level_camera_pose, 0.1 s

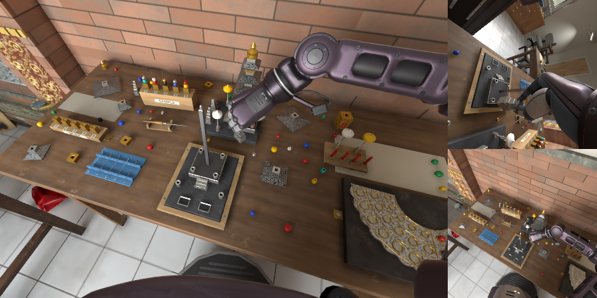R 33 349 297, -25 90 35, -80 1 -60, 1, tips 12 29 104, 13 47 106, 5 38 55, -8 35 49, -18 34 44. Base. Head 7 56. Camera 1323, 0 83 56, 100 0 0
R508587324475590535420501440001t500500500i500500500m500500500r500500500l500500500 B500500500 E500500

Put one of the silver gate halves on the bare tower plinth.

R502593315469591529432500427000t501508499i501493498m500499500 E499500
